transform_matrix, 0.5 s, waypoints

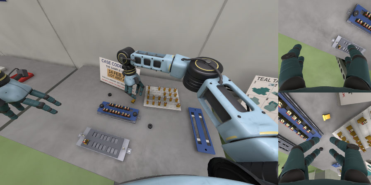R 492 -52 127, -23 -13 -96, 49 -87 0, 24, tips 19 -20 131, 19 20 131, -19 21 131, -19 -20 131. L 382 341 235, 0 0 -100, 0 -100 0, 112, tips 19 66 131, 19 -66 131, -19 -66 131, -19 66 131. Base. Camera 132 -11 541, 66 -11 -74, -17 -99 0
right matrix: 0.837 0.495 -0.234 0.492 0.477 -0.869 -0.132 -0.052 -0.268 -0.001 -0.963 0.127; gripper: 0.024; thumb: 0.019 -0.020 0.131; index: 0.019 0.020 0.131; middle: -0.019 0.021 0.131; ring: -0.019 -0.020 0.131
left matrix: 1.000 0.000 -0.002 0.382 0.000 -1.000 0.000 0.341 -0.002 0.000 -1.000 0.235; gripper: 0.112; thumb: 0.019 0.066 0.131; index: 0.019 -0.066 0.131; middle: -0.019 -0.066 0.131; ring: -0.019 0.066 0.131
base: 0.000 0.000 0.000

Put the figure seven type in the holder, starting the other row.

right matrix: 0.246 0.965 -0.089 0.514 0.903 -0.262 -0.341 -0.057 -0.352 0.003 -0.936 0.113; middle: -0.019 0.020 0.131; ring: -0.019 -0.021 0.132
left matrix: 1.000 0.000 -0.002 0.382 0.000 -1.000 0.001 0.341 -0.002 -0.001 -1.000 0.235
